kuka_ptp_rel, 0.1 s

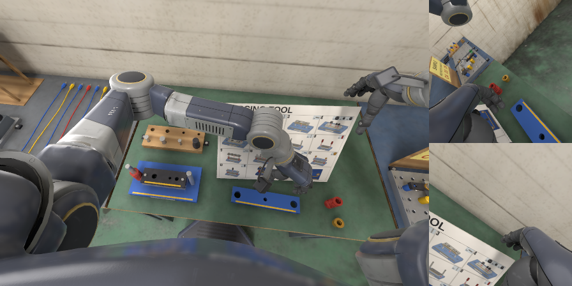R joints 70 64 -54 120 59 -101 27, 432 -301 325, 0 0 -100, 100 0 0, 96, tips 15 -12 123, 21 106 124, 4 106 125, -13 107 122, -28 104 102. L joints 0 70 -92 97 74 -54 -6, 268 -171 172, 0 1 -100, 22 98 1, 56, tips 15 -11 125, 24 -82 125, 6 -83 126, -10 -40 66, -22 -39 59. Torso joints 711. Base. Head 8 62. Camera 98 7 693, 46 7 -88, 14 -99 0

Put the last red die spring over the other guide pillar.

R: PTP_REL {A1 -0.06, A2 0.07, A3 0.05, A4 -0.01, A5 0.04, A6 -0.05, A7 0.06}
L: PTP_REL {A1 -5.58, A2 0.40, A3 1.29, A4 -5.26, A5 -1.15, A6 0.75, A7 3.35}
L: GRIP(56.3)
